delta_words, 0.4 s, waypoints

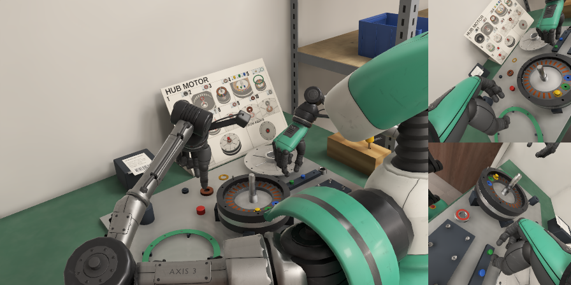R 163 673 1069, 2 100 0, -84 2 -55, 10, tips 15 30 124, 15 65 125, 7 44 74, -10 40 66, -22 39 59. L -76 528 840, 0 100 -1, 17 -1 -99, 36, tips 15 -21 124, 24 -73 125, 6 -72 125, -10 -40 66, -21 -39 60. Base. Camera 742, -4 46 88, 100 9 0

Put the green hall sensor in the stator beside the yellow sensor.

R down 9 away 1 tipaway 0t500500501i500500500m499500500r500500500l500500500 L right 0t500501500i500500500m500500501r500500499l500501501 B500500500
